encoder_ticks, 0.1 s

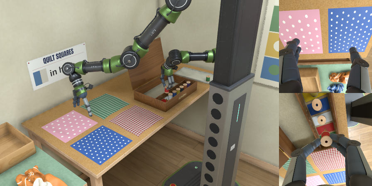R joints -55 -12 105 -36 -74 -116, 328 23 143, 0 -1 -100, -100 9 0, 22, tips 0 -19 146, 12 19 147, -12 20 147. L joints 41 32 52 -27 -114 -45, 442 594 168, 0 0 -100, -100 0 0, 126, tips 0 75 145, 12 -74 147, -12 -74 147. Torso joints 839. Base. Camera -760 1213 965, 66 -58 -48, -67 -74 -4
1423,1915,3240,1641,1208,730,22,0,-19,146,12,19,147,-12,20,147,2512,2417,2637,1737,751,1533,126,0,75,145,12,-74,147,-12,-74,147,839,0,0,2048

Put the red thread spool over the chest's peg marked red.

1427,1916,3235,1646,1215,731,7,0,-8,142,12,11,144,-12,10,144,2512,2418,2635,1737,752,1533,126,0,75,145,12,-74,147,-12,-74,147,839,0,0,2048
